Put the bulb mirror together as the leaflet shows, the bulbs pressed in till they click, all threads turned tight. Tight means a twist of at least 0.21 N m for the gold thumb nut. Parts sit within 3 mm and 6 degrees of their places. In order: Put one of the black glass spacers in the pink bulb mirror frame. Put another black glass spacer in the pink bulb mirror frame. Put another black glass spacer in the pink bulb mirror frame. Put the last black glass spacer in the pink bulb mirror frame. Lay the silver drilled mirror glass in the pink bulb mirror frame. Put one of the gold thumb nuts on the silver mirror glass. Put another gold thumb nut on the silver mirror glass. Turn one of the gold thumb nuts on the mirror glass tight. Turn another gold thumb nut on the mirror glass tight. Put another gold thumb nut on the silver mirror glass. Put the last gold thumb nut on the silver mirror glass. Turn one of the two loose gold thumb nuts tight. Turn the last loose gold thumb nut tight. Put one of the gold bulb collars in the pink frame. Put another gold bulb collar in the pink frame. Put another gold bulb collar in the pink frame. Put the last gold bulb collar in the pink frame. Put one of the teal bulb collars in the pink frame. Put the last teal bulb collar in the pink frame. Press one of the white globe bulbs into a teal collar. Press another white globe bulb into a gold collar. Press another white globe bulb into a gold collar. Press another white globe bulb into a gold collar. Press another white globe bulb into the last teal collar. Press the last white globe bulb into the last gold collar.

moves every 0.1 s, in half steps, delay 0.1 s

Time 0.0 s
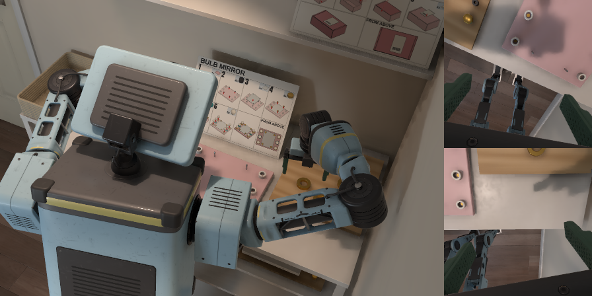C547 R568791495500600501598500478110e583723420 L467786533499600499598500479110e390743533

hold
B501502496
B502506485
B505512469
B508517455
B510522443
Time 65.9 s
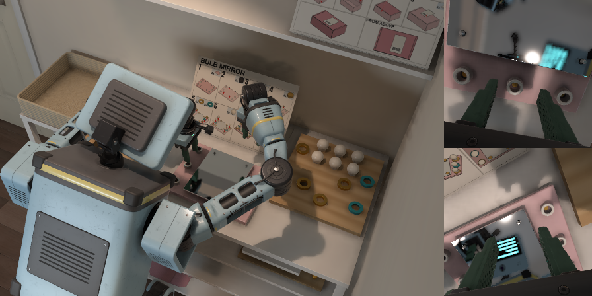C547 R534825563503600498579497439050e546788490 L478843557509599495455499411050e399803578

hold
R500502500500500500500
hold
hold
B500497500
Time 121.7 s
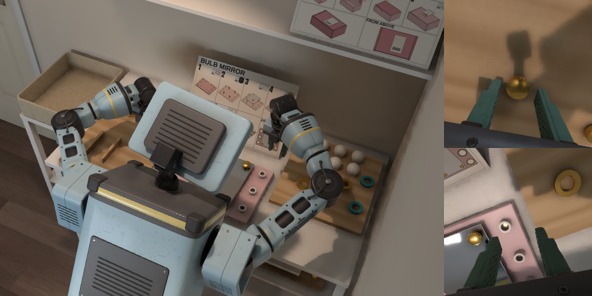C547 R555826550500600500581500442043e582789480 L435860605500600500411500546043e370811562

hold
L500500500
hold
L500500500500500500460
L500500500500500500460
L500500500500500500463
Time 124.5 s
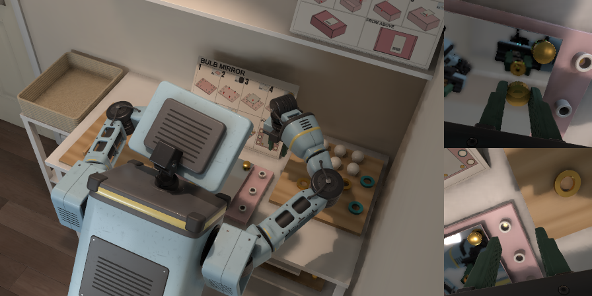C547 R555826550500600500581500442043e582789480 L491846536499600500411499546027e418804566

L572500416
L560502428
L543512445
R500500500 L528520464
L515514483
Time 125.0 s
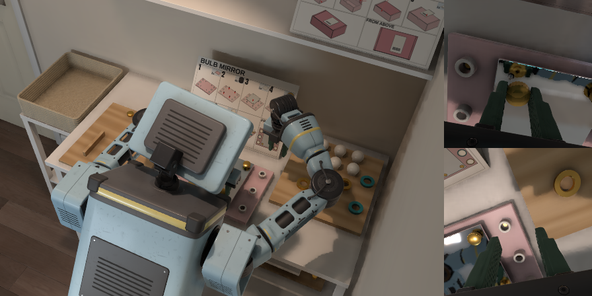C547 R556826550500600500581500442043e582789480 L507848516499600501411499546027e442804558

hold
hold
hold
hold
L500510502
L501520504
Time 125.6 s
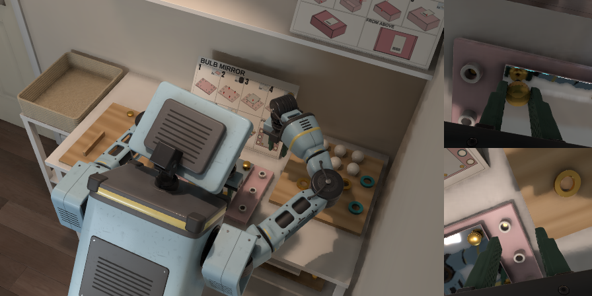C547 R556826550500600500581500442043e582789480 L508849515500600500411500546027e444805556

L500520502
L500512500
L500510500
L500510500
L500508500
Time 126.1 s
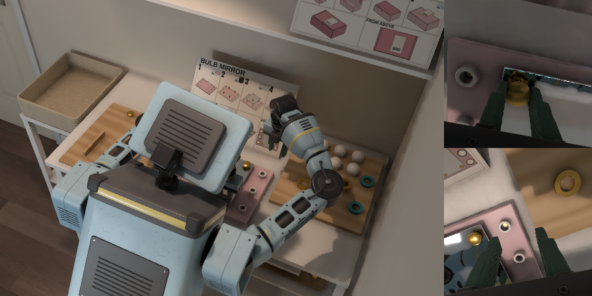C547 R556826550500600500581500442043e582789480 L509853515500600500411500546027e444807557

L500508500
hold
hold
hold
L500500500
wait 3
L500500500500500500516
hold
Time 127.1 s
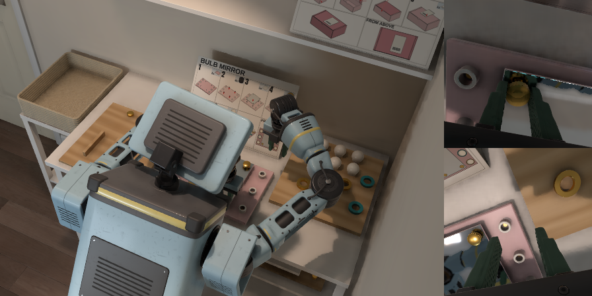C547 R556826550500600500581500442043e582789480 L509854515500600500411500546027e444808557

hold
hold
L498492502
L495472505500498500500
L485456517500492500500
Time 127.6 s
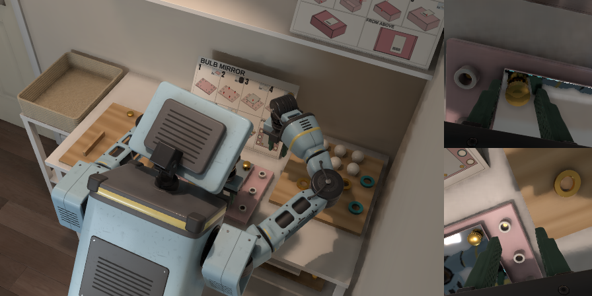C547 R556826550500600500581500442043e582789480 L509853515500600500411500546043e444807557

L465450541500476500500e457462522
L443458567500462498500e423450534
L428478586500454498500e401468538
L420498594500450500500e391496536
L416506597498448502500e391506528
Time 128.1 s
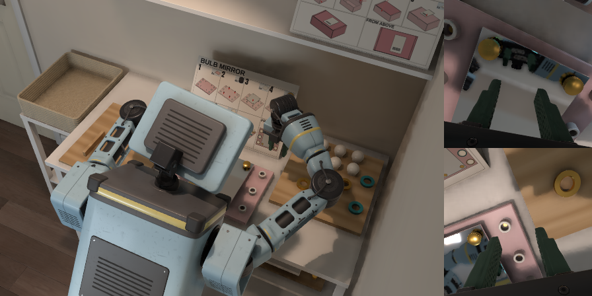C547 R556826550500600500581500442043e582789480 L497843529501600501402501522043e428799563

L416504599498450502500e388508520
L416502599500450500500e396508511
L416504597500450500500e395504503
L416506597500450500500
L416504599500450500500
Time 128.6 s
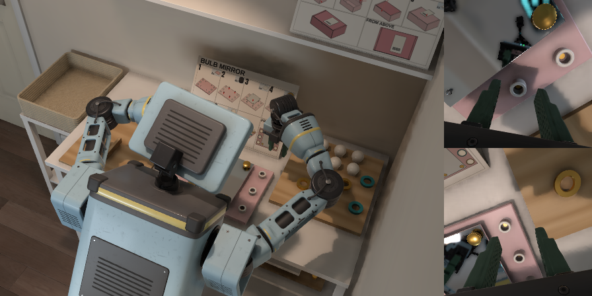C547 R556826550500600500581500442043e582789480 L474844556500600500403500474043e399800568

L416504599500450502500
L416504599500450502500
L418506596500450500500
L418504596502450500500e448498485
L416502599502450502500e457494486
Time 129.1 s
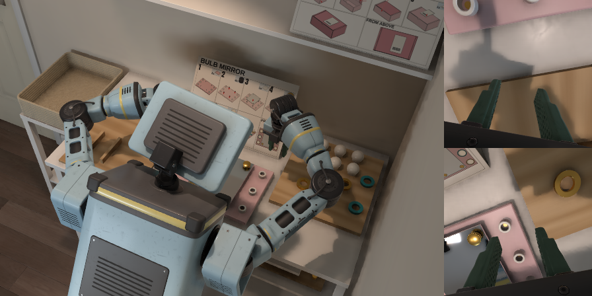C547 R556826550500600500581500442043e582789480 L452846582500600499426500432043e377803565

L416502599500450500500e470498489
L418504596500450500500e476500490
L418506596500450500500
L416506597502450500500
L419506592502452502500
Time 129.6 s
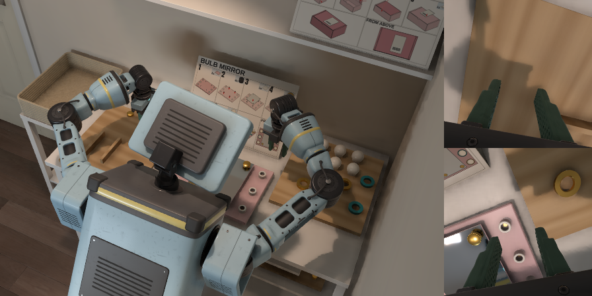C547 R556826550500600500581500442043e582789480 L429846609500600499466500406043e369802562

L430508584500456502500
L444514569500464500500
L462524548502476500500
L478526526502486502500
L494516511
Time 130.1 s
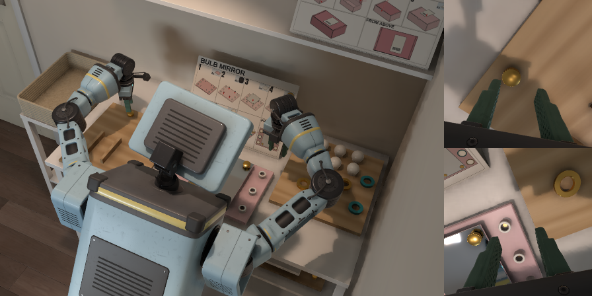C547 R556826550500600500581500442043e582789480 L412850629501600499502499400043e373804563

hold
hold
hold
L502520502e500502500
L506542501e500508500
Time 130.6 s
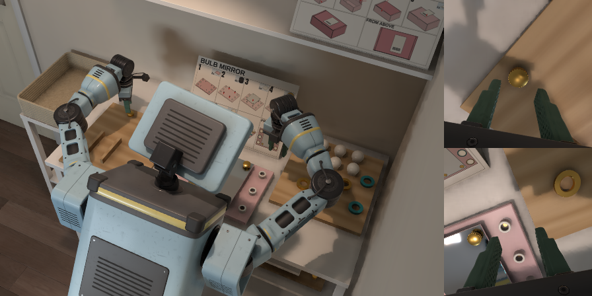C547 R556826550500600500581500442043e582789480 L411852631500600500504500400043e374805563

L506550501
L502542500
L500526500
hold
hold
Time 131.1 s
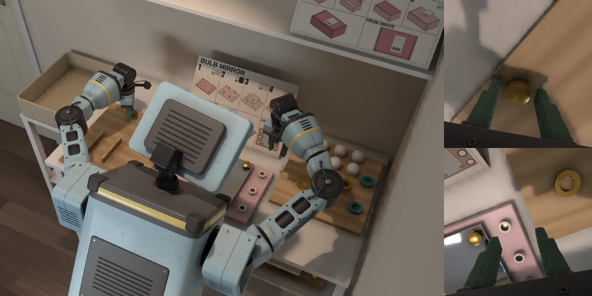C547 R556826550500600500581500442043e582789480 L412862631500600500504500400043e374808563

hold
hold
L500500500500500500460
L500500500500500500460
L500500500500500500460
L500500500500500500472
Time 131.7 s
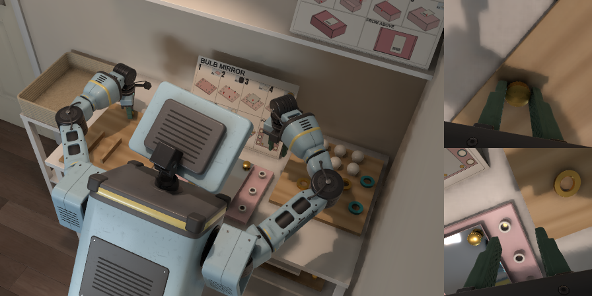C547 R556826550500600500581500442043e582789480 L412863631500600500504500400027e374808563

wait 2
R497500496500498500500 L500496500
R481506485500484500500 L502476500
R460512473500468500500 L506452497500496500500
R440518458498450500500 L525434483500474500500
R423522445498436500500 L549432467500448498500
